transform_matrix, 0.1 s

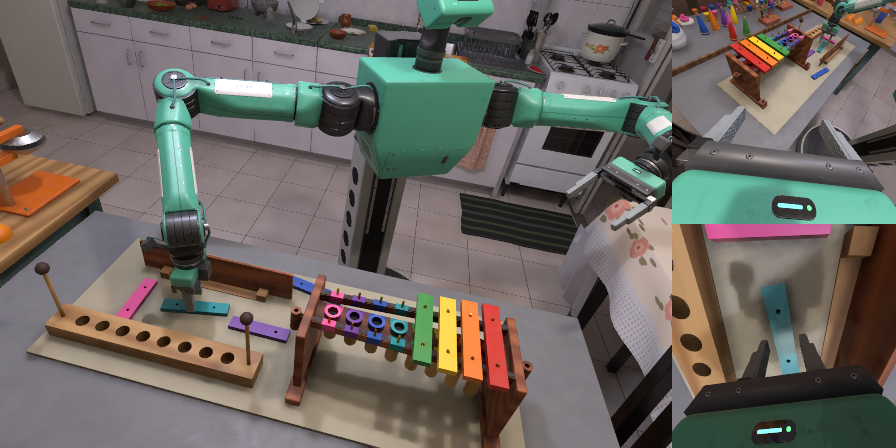R 342 -654 47, 0 0 -100, -95 31 0, 44. L 544 186 358, 6 -81 -59, -100 -7 0, 110. Base. Camera 1070 -603 811, -75 29 -60, 29 95 10
right matrix: -0.314 -0.949 0.000 0.342 -0.949 0.314 -0.002 -0.654 0.002 -0.001 -1.000 0.047; gripper: 0.044
left matrix: 0.044 -0.997 0.057 0.544 -0.585 -0.072 -0.808 0.186 0.810 0.002 -0.586 0.358; gripper: 0.110
base: 0.000 0.000 0.000

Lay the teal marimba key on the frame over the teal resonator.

right matrix: -0.314 -0.949 0.000 0.343 -0.949 0.314 -0.002 -0.654 0.002 0.000 -1.000 0.041
left matrix: 0.044 -0.997 0.057 0.544 -0.585 -0.072 -0.808 0.186 0.810 0.002 -0.587 0.358
